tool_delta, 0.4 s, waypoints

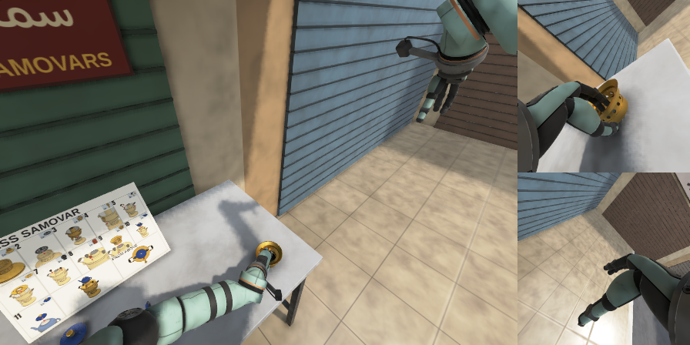R 385 167 451, 0 100 0, 81 0 59, 81, tips 13 -10 103, 18 89 104, 3 90 105. L 31 715 408, 9 94 32, -24 34 -91, 31, tips 13 -18 105, 20 -61 106, 6 -62 105. Base. Camera 744, 0 60 80, 100 0 0

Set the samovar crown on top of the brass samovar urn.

R500500500t500500500 L500500500500500500486t500493500i500511500m500507501
